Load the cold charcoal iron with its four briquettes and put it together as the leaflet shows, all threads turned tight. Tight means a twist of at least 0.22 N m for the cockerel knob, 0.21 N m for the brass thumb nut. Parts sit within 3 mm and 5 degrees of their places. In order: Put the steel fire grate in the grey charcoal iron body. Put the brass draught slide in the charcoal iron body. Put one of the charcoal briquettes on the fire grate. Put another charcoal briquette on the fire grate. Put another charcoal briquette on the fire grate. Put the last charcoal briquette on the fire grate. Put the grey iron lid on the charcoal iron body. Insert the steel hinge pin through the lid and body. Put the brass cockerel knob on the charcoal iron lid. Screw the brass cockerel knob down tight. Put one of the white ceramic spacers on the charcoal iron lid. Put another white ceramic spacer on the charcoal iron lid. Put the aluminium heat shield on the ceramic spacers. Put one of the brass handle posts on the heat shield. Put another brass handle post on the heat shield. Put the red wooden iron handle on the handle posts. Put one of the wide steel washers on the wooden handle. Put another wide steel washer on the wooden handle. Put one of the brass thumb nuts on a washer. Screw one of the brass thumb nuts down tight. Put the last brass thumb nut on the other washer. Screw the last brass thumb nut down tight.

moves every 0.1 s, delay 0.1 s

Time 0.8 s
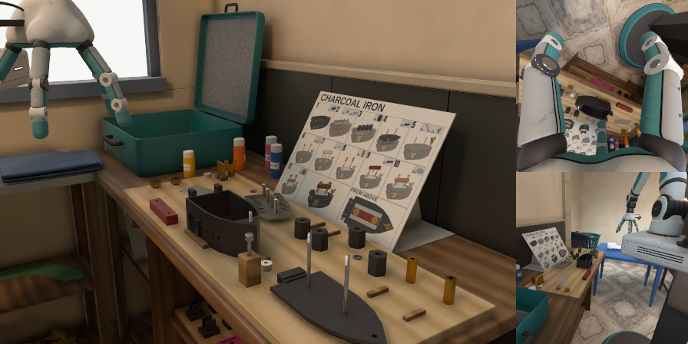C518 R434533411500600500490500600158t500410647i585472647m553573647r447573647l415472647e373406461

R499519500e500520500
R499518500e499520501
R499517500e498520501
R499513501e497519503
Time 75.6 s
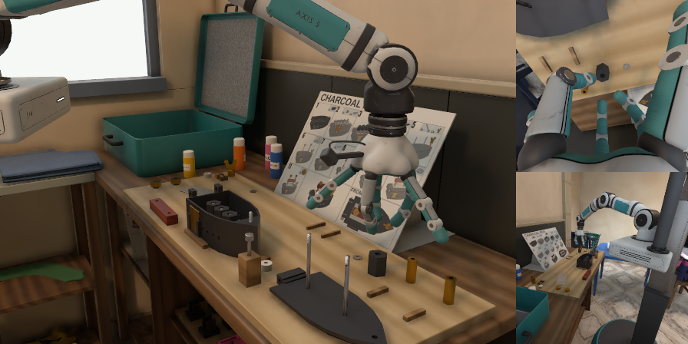C518 R551583436500600500563500578040t500472647i613464629m517523647r484522647l388463629e459477450

hold
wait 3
R499509500
R499519500
R499527500500501500500
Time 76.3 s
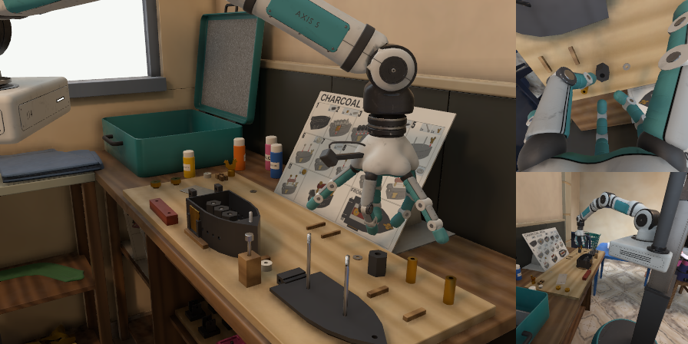C518 R551586436500600500563500578040t500472647i613464629m517523647r484522647l388463629e460480450

R499528500
R499523500
R499514500500500500500
R499506500
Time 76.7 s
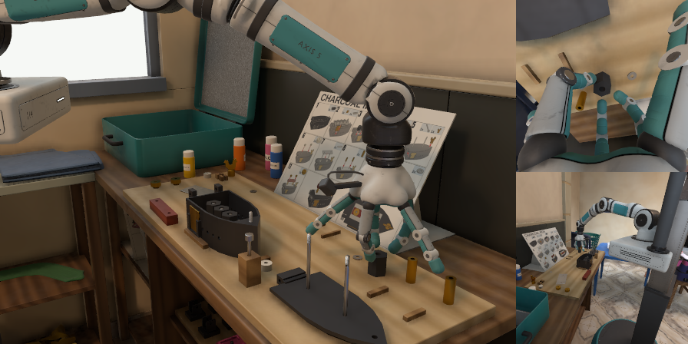C518 R552597436500600500564500577040t500472647i613464629m517523647r484522647l388463629e461488450

hold
hold
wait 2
Rt500506500m497497501r503496501
hold
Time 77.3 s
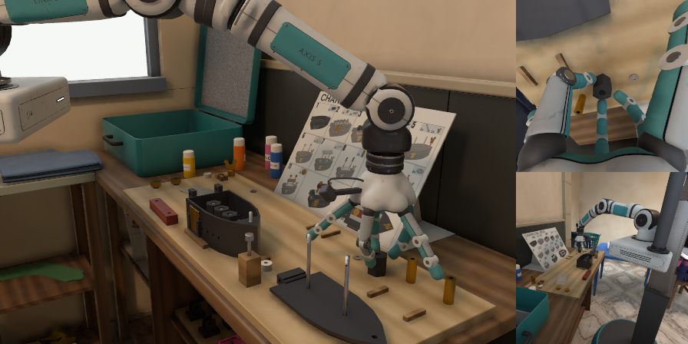C518 R551598436500600500564500577040t500472647i613464629m517523647r484522647l388463629e461488450

Rm497497501
Rm497496500r503496500
Rm497496500r503496500
Rm497495499
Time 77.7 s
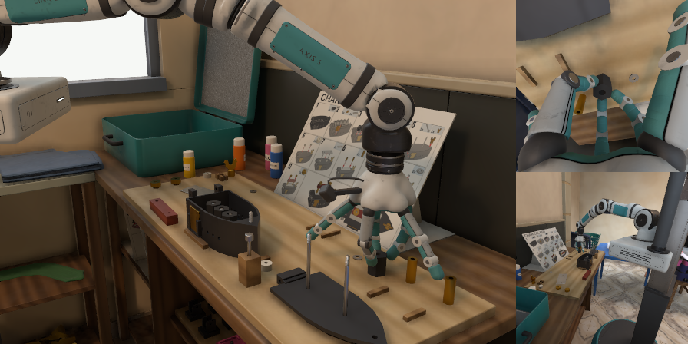C518 R551598436500600500564500577030t500477647i613464629m514519648r487518648l388463629e461488450

Rt500502499m497495499r503496500
Rm496495499r504495499
Rt500504497m496495498
Rt500505497m496495498
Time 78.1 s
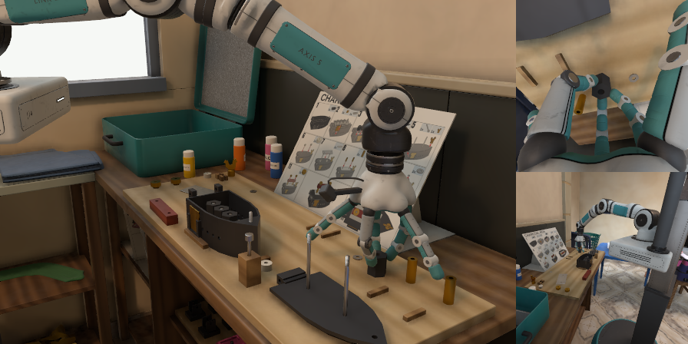C518 R551598436500600500564500577027t500476647i613464629m512516649r488517650l388463629e461488450

Rt500507496r502496498
hold
R499498499
R499490499
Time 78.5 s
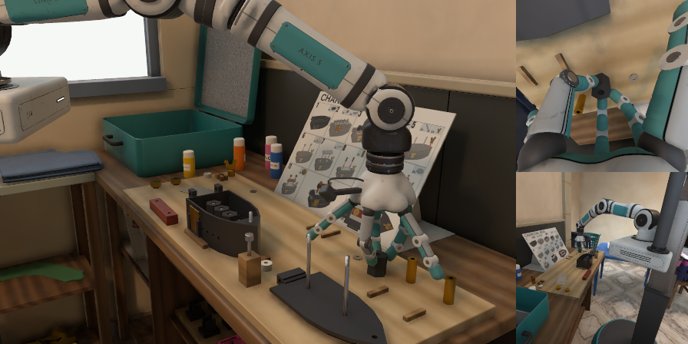C518 R551598436500600500564500577026t500477646i613464629m511516649r488517650l388463629e461488450

R499479500
R498461500
R495449502500499500500
R483452507500497500500
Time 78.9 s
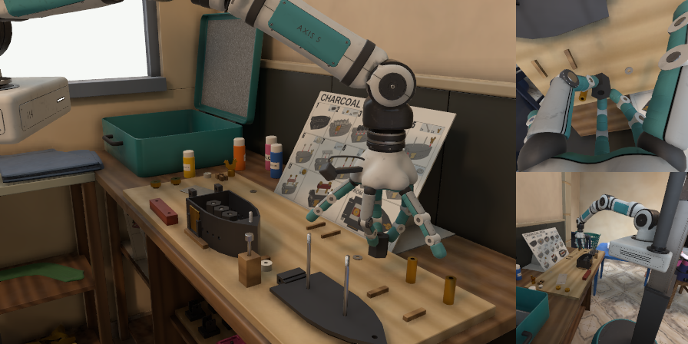C518 R551583436501600500563500577026t500477646i613464629m511516649r488517650l388463629e459476450

R470464513500495500500
R459475517500493500500
R451485520500492501500
R446491523500491501500
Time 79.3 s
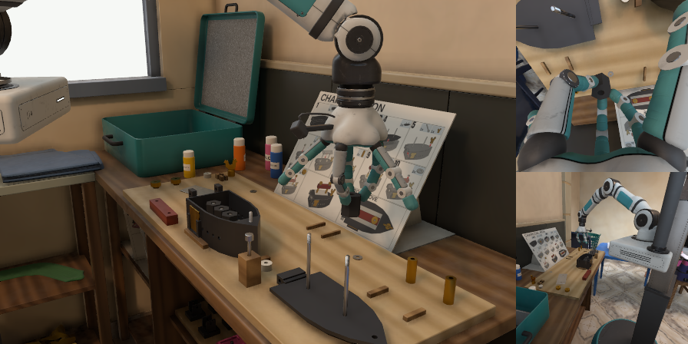C518 R537572442501600500557499582026t500477646i613464629m511516649r488517650l388463629e451458453

R443493525500490501500
R441494525500490501500
R440494525500491501500
R442499524500492501500
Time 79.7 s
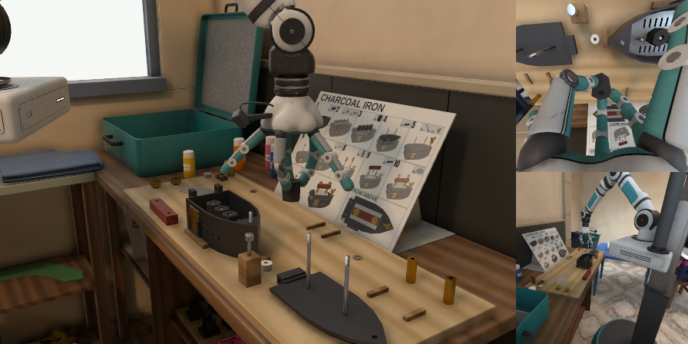C518 R509569455501600500543500590026t500477646i613464629m511516649r488517650l388463629e433436460

R447508523501492501500
R459516517501494501500
R478519509500496501500
R492515502
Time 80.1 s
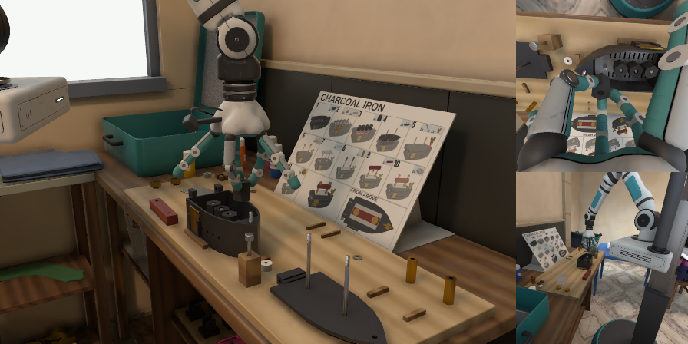C518 R491575463500600500534500594026t500477646i613464629m511516649r488517650l388463629e428432463

R497507500
hold
hold
hold
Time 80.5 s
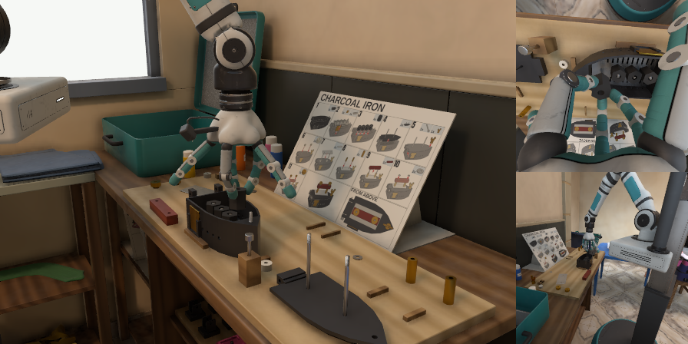C518 R491577463500600500534500594026t500477646i613464629m511516649r488517650l388463629e429433463

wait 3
R500502499501499499500
R500506499502497499500
R499510499504495499500
R499512500505494498500
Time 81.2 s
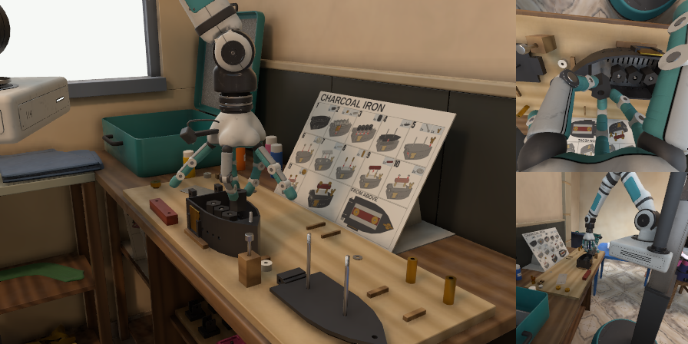C518 R491578463500600501532499595026t500477646i613464629m511516649r488517650l388463629e430433463

R499512499503496498500
R499512499
R499513500
R499513500
